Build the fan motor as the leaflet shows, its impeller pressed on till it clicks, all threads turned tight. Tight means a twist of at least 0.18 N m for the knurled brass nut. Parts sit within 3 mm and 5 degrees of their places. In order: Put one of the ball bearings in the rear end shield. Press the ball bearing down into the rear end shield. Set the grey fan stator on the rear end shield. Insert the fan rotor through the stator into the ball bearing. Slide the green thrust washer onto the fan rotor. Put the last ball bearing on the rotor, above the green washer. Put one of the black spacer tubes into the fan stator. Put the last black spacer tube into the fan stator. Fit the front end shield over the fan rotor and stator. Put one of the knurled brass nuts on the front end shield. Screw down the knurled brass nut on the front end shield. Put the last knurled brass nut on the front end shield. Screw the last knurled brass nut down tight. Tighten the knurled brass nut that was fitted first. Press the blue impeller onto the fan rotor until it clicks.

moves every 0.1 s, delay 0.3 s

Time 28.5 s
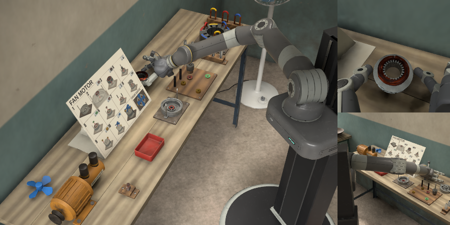C543 R467851694420559513515499599102t500435676i530623658m500560678r470625657e603763656

Rt500504500m500495500
Rt500504500m500495500
Rt500504500m500501500
Rt500499500m500501500
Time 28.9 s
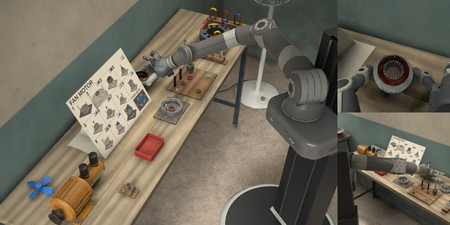C543 R467851694420559513515499599094t500438676i530623658m500555678r470625657e603763656

Rt500513500i500499500m500479498r500498502
Rt500527497i500496503m500456491r500495505
Rt500539493i500493506m500442482r500491508
Ri500493505r500491507
Rt500541492i500494504m500442480r500492506
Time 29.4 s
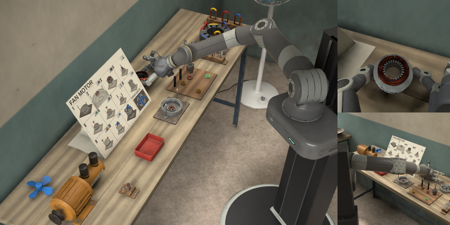C543 R467851694420559513515499599090t500441676i530623659m500554678r470625657e603763656

Rt500540492i500495504r500492506
Ri500492505r500492505
R500498500i500492505r500492505
R500491500i500495503
